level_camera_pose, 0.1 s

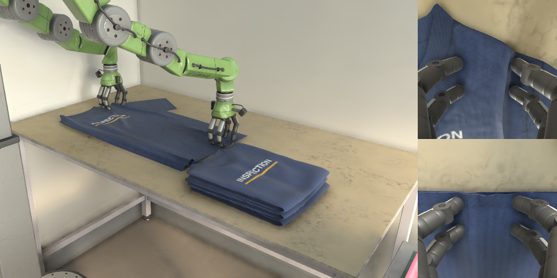R 62 615 1426, 0 100 0, -59 0 -81, 54, tips 19 -34 147, 18 36 146, -18 36 146, -18 -36 147. L -406 615 1790, 0 100 0, 60 0 80, 53, tips 18 33 147, 18 -35 146, -18 -35 146, -18 35 146. Base. Camera 631, 1 40 92, 100 -2 0
R516654606500600500441500419054t500500500i500500500m500500500r500500500 L398654697500600500560500580053t500500500i500500500m500500500r500500500 B500500500

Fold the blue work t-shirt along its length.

R515655606500600500441500419045t500505500i500495500m500495500r500505500 L398655697500600500560500580044t500495499i500504500m500504500r500495500
